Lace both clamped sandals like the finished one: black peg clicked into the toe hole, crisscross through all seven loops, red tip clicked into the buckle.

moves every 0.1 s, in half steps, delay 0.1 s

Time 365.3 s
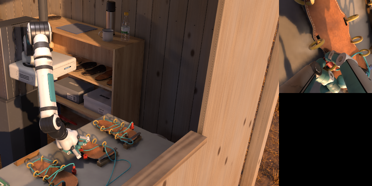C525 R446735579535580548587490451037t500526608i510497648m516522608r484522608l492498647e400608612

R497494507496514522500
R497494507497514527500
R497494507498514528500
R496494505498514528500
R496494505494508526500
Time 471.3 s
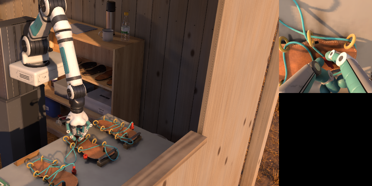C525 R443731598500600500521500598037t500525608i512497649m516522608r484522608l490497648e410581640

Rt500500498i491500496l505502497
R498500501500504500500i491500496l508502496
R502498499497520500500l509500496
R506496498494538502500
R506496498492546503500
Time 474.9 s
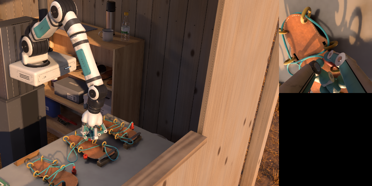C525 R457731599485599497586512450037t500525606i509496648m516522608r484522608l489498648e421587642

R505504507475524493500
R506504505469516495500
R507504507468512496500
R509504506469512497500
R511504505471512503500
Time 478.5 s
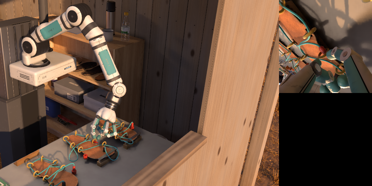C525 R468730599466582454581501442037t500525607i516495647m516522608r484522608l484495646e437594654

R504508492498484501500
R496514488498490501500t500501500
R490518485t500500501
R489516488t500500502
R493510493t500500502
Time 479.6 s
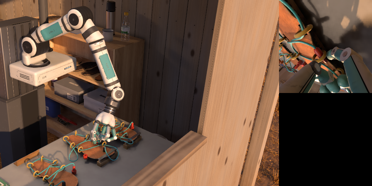C525 R468735595471581449588501452037t500525607i515495647m516522608r484522608l485495646e438597653

Rt500500501
Ri496501500l504501500
Rt500500502l504501500
Rt500500502i496501500
Ri496501499l504501500
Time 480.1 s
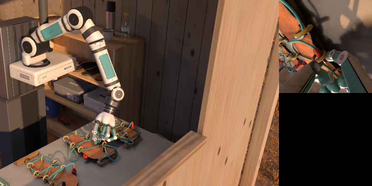C525 R468735595471581449588501452037t500525608i511496648m516522608r484522608l489497647e438597653

Rt500500498i495501498
Rt500499499i494502497
Ri494502497l506501498
Rt500500499i493502496l508501496
Ri492501496l508500496
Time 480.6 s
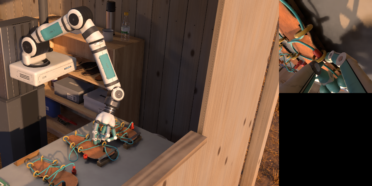C525 R468735595471581449588501452037t500525607i509498647m516522608r484522608l490497648e438597653

Rt500500501
R497498500504502495500
R496494498509508481500
R495492493514510471500
R495492493516512467500
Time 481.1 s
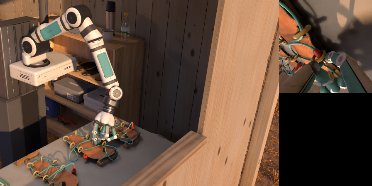C525 R468734595476585453586496449037t500525608i509498647m516522608r484522608l490497648e436595652

R497492495515510470500
R497492495514510475500
R497492492514510478500
R497494492512508479500
R500494493511510480500
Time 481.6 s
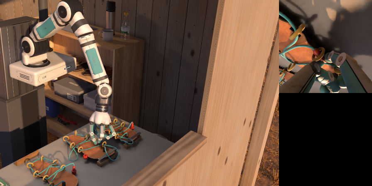C525 R468733594496594467577482439037t500525608i509498647m516522608r484522608l490497648e426588648

R499494491510516483500
R496494491510520486500
R497494492508522487500
R497494492506524488500
R496496491505526489500
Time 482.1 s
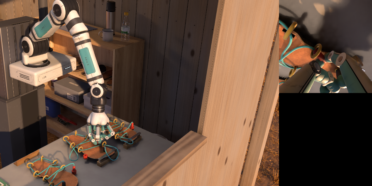C525 R468732592503597475562478425037t500525608i509498647m516522608r484522608l490497648e423587645

R494498492504530492500
R493498490505530494500
R493496490504530495500
R491496491504528495500
R490498492502528496500
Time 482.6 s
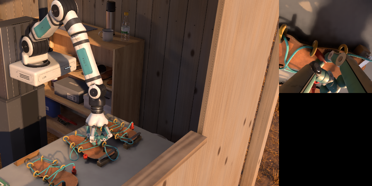C525 R467731589503597478538478410037t500525608i509498647m516522608r484522608l490497648e422587643

R490500490501528494500
R490500490501528494500
R490498490501528494500
R490496490501530494500
R490496490501530494500
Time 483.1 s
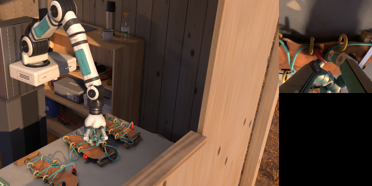C525 R465731587501598478515478404037t500525608i509498647m516522608r484522608l490497648e421587642

R492496489501524494500
R496496483
R501494477500500497500
R503494476500494500500
R503494476500492500500
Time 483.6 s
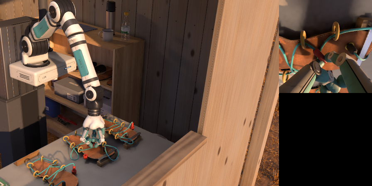C525 R465731582502598479502479402037t500525608i509498647m516522608r484522608l490497648e420588640

R503494476500494500500
R501496477499500498500
R498498480499514498500
R493500483498528501500
R494500485498532501500
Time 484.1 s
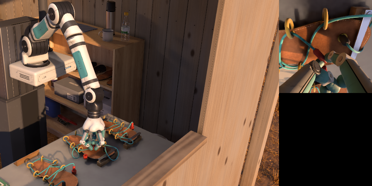C525 R465730576500598478495478402037t500525608i509498647m516522608r484522608l490497648e420590637

R494500485497532500500
R493500483499534498500
R491502484500534500500
R492502486498532501500
R496502488498526501500
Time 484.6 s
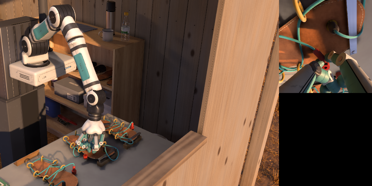C525 R463731572494597478468478408037t500525608i509498647m516522608r484522608l490497648e421593635

R498506497500514500500
R498508504
hold
R500500503
hold
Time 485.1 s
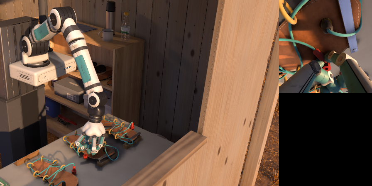C525 R463732571492597479460477411037t500525608i509498647m516522608r484522608l490497648e422595634

hold
Rt500500498i503499500l497499500
hold
Rt500500499i504499500l497499500
Ri504499500l497499501
Rt500500501l498499500
